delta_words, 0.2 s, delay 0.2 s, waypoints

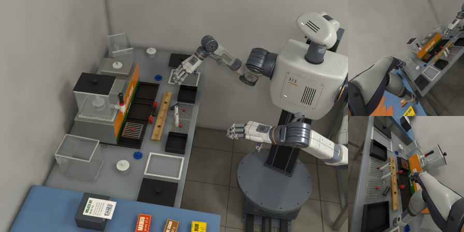R 74 1341 1526, -26 96 11, -69 -10 -72, 96, tips 15 -22 117, 21 116 118, 4 116 119, -13 118 115, -28 114 95. L 261 1069 885, -31 93 18, 81 36 -46, 96, tips 15 12 123, 21 -106 124, 4 -106 125, -13 -107 122, -28 -104 102. Base. Camera 1527, 0 73 68, 100 -1 0

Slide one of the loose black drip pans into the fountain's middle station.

R left 13 down 37 near 93 tipnear 1 ccw 11 tipright 5t500498500i500500500m500501500r500500500l500500500 L right 0 tipaway 0 B500500500
